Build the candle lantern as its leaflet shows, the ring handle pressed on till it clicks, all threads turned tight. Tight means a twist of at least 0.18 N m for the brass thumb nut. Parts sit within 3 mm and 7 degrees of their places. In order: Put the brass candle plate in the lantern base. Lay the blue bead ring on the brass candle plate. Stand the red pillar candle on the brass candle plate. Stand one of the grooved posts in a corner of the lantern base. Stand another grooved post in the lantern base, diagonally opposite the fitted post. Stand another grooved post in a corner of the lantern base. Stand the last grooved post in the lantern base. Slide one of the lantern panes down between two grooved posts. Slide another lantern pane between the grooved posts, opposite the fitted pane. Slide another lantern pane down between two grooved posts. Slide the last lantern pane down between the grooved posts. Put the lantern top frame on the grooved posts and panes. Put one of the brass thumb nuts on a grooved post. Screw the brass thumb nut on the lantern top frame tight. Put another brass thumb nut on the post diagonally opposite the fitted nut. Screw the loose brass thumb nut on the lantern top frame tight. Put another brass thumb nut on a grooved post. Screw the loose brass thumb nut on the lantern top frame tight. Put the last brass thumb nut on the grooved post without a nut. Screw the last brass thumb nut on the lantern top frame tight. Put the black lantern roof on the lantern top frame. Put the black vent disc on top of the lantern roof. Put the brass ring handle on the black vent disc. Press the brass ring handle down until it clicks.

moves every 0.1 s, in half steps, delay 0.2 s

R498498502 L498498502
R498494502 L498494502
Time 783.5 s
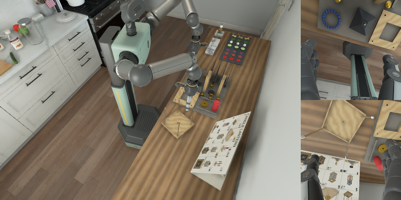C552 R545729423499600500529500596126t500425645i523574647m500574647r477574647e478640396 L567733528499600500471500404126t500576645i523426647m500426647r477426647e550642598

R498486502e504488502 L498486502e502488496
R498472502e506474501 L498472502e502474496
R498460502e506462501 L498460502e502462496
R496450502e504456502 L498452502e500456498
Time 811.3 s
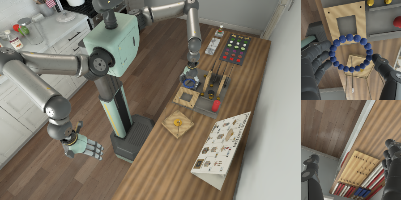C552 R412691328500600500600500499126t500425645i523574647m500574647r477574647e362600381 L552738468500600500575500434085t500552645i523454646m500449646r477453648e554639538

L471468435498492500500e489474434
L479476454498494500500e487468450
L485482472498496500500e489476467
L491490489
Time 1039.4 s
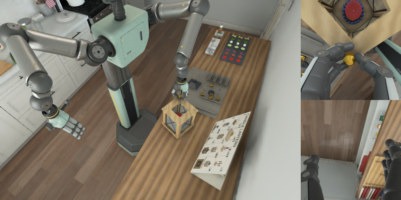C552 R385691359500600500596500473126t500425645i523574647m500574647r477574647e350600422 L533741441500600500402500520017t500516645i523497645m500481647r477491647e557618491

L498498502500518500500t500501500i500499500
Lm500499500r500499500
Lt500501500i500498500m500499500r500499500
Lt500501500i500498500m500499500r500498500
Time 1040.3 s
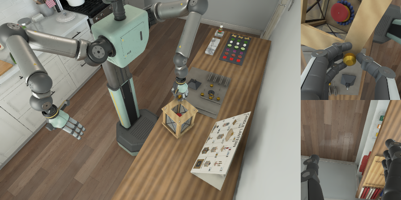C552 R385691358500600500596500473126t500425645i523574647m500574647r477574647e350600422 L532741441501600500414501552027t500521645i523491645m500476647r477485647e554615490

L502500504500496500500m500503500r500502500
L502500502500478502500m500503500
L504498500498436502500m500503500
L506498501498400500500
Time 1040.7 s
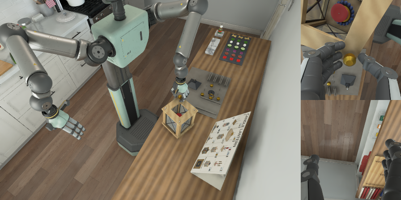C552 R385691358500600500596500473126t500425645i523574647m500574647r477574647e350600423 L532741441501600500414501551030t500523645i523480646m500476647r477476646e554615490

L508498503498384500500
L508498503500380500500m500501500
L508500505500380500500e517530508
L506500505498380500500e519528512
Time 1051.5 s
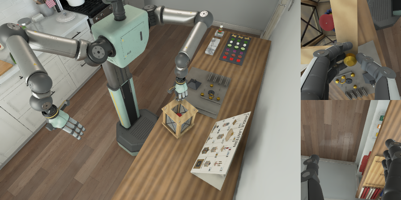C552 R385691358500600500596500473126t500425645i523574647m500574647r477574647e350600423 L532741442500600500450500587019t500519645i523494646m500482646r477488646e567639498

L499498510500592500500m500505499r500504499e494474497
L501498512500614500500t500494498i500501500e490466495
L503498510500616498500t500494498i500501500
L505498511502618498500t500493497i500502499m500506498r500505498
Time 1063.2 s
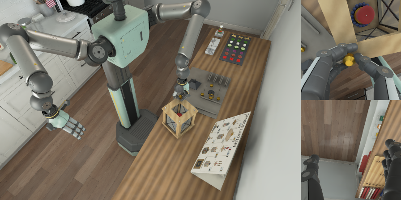C552 R385691358500600500596500473126t500425645i523574647m500574647r477574647e350600423 L534742440500600501404501471015t500514644i523503641m500482647r477490646e558620492

L498496504498522500500
L496496504498542500500
L496496504500550500500
L496496504500548502500
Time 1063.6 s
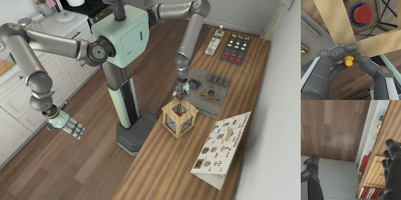C552 R385691358500600500596500473126t500425645i523574647m500574647r477574647e350600423 L534742441501600500401501485015t500514644i523503641m500481647r477490646e557619492

L498496504500530502500
hold
hold
L498496502500520500500
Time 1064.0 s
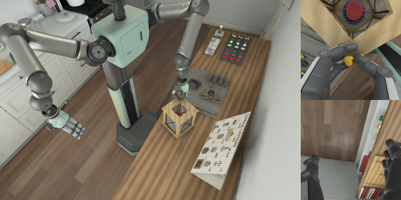C552 R385691358500600500596500473126t500425645i523574647m500574647r477574647e350600423 L534742441500600500400500508015t500514644i523503641m500481647r477491646e556618491

L498498504500542500500
L496498504500550500500
L496496504500548500500
L498498504500530502500
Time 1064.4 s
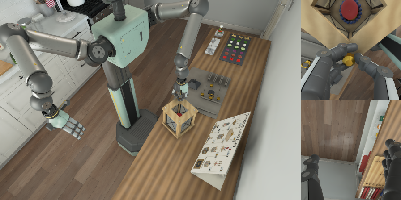C552 R385691359500600500596500473126t500425645i523574647m500574647r477574647e350600423 L533742441501600500403501526015t500514644i523503641m500481647r477492646e555617490

L498498504500512502500t500483492m500517494r500511495
hold
hold
L498498504500514500500
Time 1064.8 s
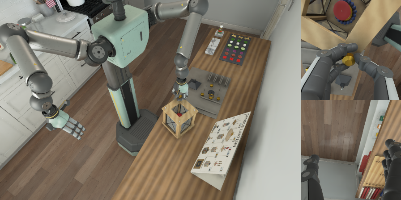C552 R385691358500600500596500473126t500425645i523574647m500574647r477574647e350600423 L533742441500600500409500542016t500514644i523503641m500480647r477492646e554616490

L498498504500526500500
L497498506500532500500
L497498506500530500500
L498498504500520500500
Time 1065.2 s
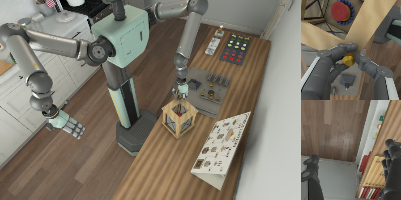C552 R385691358500600500596500473126t500425645i523574647m500574647r477574647e350600423 L533742441500600500416500555016t500514644i523503641m500480647r477493646e554615490

Lm500519493r500509495
hold
hold
L500498502500494500500
L500498502500488500500t500487494m500515495r500507497
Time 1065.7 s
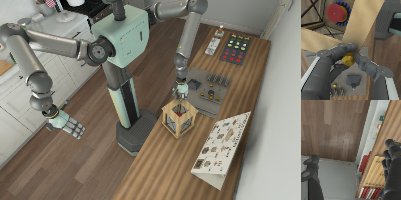C552 R385691358500600500596500473126t500425645i523574647m500574647r477574647e350600423 L533742442500600500421500561017t500514644i523503641m500479647r477493645e553614489

L500498502500484500500t500496498m500505499r500502499
L500498502500484500500t500501500m500499500r500501500
Li500499500r500500499
L498494502t500501500i500498500m500499500r500500499
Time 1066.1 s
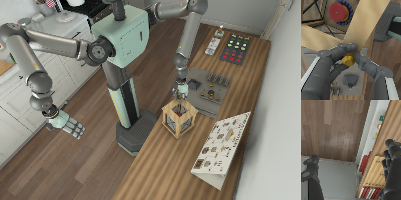C552 R385691358500600500596500473126t500425645i523574647m500574647r477574647e350600423 L533742441500600500416500554017t500514644i523503641m500479647r477492646e554615490

L498480504500516500500m500499500r500499499
L498460504500528500500t500501500i500498501m500499500
L502438504498516500500t500504500i500494501m500496500r500496500
L505428509500496500500t500509500i500484503m500493499r500488500
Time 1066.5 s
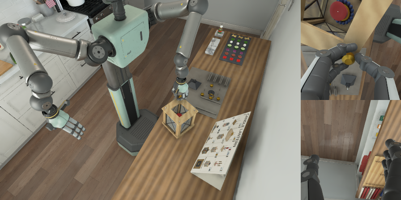C552 R385691358500600500596500473126t500425645i523574647m500574647r477574647e350600423 L533740442500600500418500557022t500517644i523502641m500477648r477489646e553612491

L512440517500476500500t500511501i500477504m500492499r500485501
L522462522500458500500i500479504m500495500
L531486527500444500500i500485502m500499500
L535506530500436500500t500502500m500501500
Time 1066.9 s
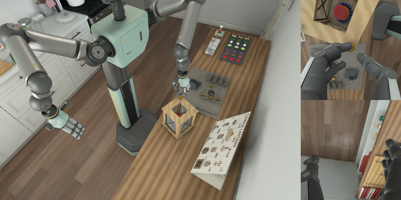C552 R384691358500600500596500473126t500425645i523574647m500574647r477574647e349600423 L534728443501600500416501554034t500523644i523489644m500471647r477481646e553605497

L535520532500432502500m500503500
L535524534500430500500m500503500e547546535
L535524534498430500500m500503500e554564542
L535524534498430500500m500503500e544556541
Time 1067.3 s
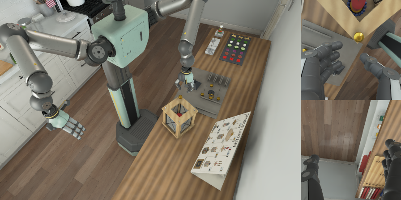C552 R385691358500600500596500473126t500425645i523574647m500574647r477574647e350600422 L541728448500600500401500511039t500527645i523475646m500470647r477475646e559608505

L537524534500430500500m500502500e530542535
L535524532500430500500e523532531
L535524532500430500500e521526532
L535524532498432500500
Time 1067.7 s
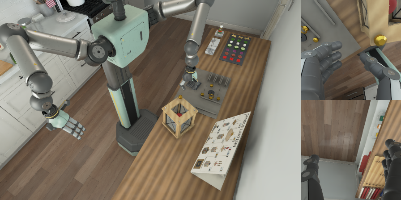C552 R385691359500600500596500473126t500425645i523574647m500574647r477574647e349600422 L549733455500600500408500460036t500527645i523474646m500474647r477475646e568619514

L537524534498430500500
L537524534500430500500
L535524534500430500500
L535524532500432500500
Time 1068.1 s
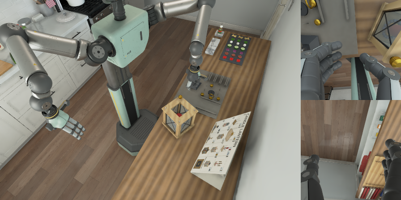C552 R385691358500600500596500473126t500425645i523574647m500574647r477574647e349600422 L556739461500600499441500419035t500527645i523474646m500474647r477475646e573625521

L535524532500432500500
L535524532500430500500e514546540
L535524534498428500500e511544543
L535524534498432498500
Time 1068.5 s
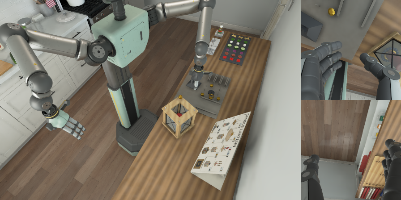C552 R385691359500600500596500473126t500425645i523574647m500574647r477574647e350600422 L564744468500600500488500401035t500527645i523474646m500474647r477475646e576631529

L535524532500432500500
L535524532500430500500
L535524532500432500500
L535522532498432500500
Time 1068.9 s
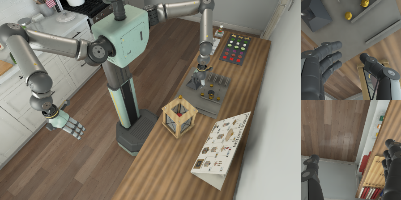C552 R385691359500600500596500473126t500425645i523574647m500574647r477574647e350600422 L572750474500600500541500409035t500527645i523474646m500474647r477475646e578639537

L535522532498432500500e499518524
L535524532500432500500
L535524532500430500500
L535524532500430500500
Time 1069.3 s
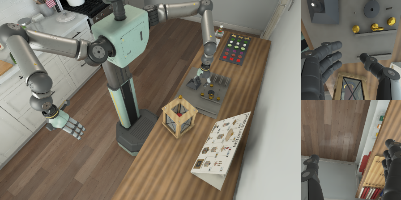C552 R385691359500600500596500473126t500425645i523574647m500574647r477574647e350600423 L580756482500600500584500446035t500527645i523474646m500474647r477475646e578645545

L535524532500432500500
L535524532498430500500
L535524532498430498500e498518518
L533524532500432500500e497514514
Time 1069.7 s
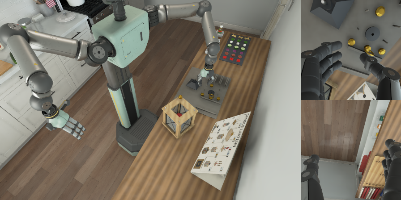C552 R385691359500600500596500473126t500425645i523574647m500574647r477574647e350600423 L587761487500600500599500489035t500527645i523474646m500474647r477475646e578649549

L533522530500432500500e497516512
L533524530500432500500e497520512
L535524532498430500500e496524516
L535524532498430500500e497520512
